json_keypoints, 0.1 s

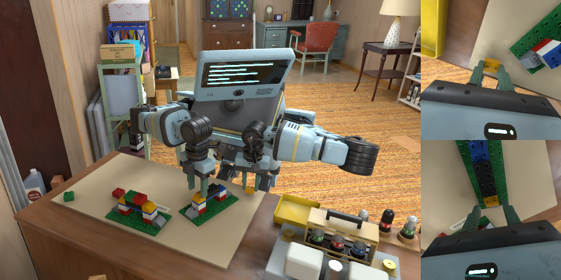R 546 38 101, 1 0 -100, 35 94 1, 48. L 381 159 44, -1 -1 -100, 20 -98 1, 30. Base. Camera 1234 415 682, -80 -39 -46, -44 90 0
{"right": {"points": [545.3, 37.9, 220.9, 534.1, 6.3, 100.7, 558.2, 70.4, 101.1]}, "left": {"points": [382.4, 159.9, 164.2, 386.3, 134.2, 44.3, 376.1, 183.6, 44.0]}, "base": [0.0, 0.0, 0.000]}

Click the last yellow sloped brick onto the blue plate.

{"right": {"points": [558.1, -3.2, 245.9, 541.1, -32.2, 125.7, 577.0, 26.2, 126.1]}, "left": {"points": [403.1, 135.2, 195.2, 402.6, 123.4, 75.3, 402.0, 143.6, 75.0]}, "base": [-0.1, -0.1, 0.000]}
